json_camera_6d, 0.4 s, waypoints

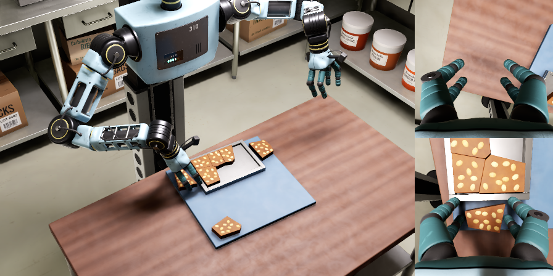R -63 113 1620, 33 55 77, 46 61 -64, 80, tips 19 -49 131, 19 48 131, -19 45 131, -19 -45 131. L 387 -164 1683, 27 84 47, -66 52 -55, 66, tips 19 41 131, 19 -41 131, -19 -40 131, -19 40 131. Base. Camera 1236, 1 -73 -69
{"right": {"position": [-0.063, 0.113, 1.620], "rotation": [0.822, -0.568, 0.053, 0.464, 0.612, -0.640], "gripper": 0.080, "thumb": [0.019, -0.049, 0.131], "index": [0.019, 0.048, 0.131], "middle": [-0.019, 0.045, 0.131], "ring": [-0.019, -0.045, 0.131]}, "left": {"position": [0.387, -0.164, 1.683], "rotation": [0.706, 0.160, -0.690, -0.656, 0.515, -0.552], "gripper": 0.066, "thumb": [0.019, 0.041, 0.131], "index": [0.019, -0.041, 0.131], "middle": [-0.019, -0.040, 0.131], "ring": [-0.019, 0.040, 0.131]}, "base": [0.000, 0.000, 0.000]}

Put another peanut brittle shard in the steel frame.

{"right": {"position": [-0.063, 0.110, 1.615], "rotation": [0.822, -0.567, 0.054, 0.464, 0.612, -0.641], "gripper": 0.081, "thumb": [0.019, -0.049, 0.131], "index": [0.019, 0.048, 0.131], "middle": [-0.019, 0.035, 0.132], "ring": [-0.019, -0.035, 0.132]}, "left": {"position": [0.387, -0.164, 1.683], "rotation": [0.706, 0.160, -0.690, -0.656, 0.515, -0.552], "gripper": 0.066, "thumb": [0.019, 0.041, 0.131], "index": [0.019, -0.041, 0.131], "middle": [-0.019, -0.040, 0.131], "ring": [-0.019, 0.040, 0.131]}, "base": [0.000, 0.000, 0.000]}
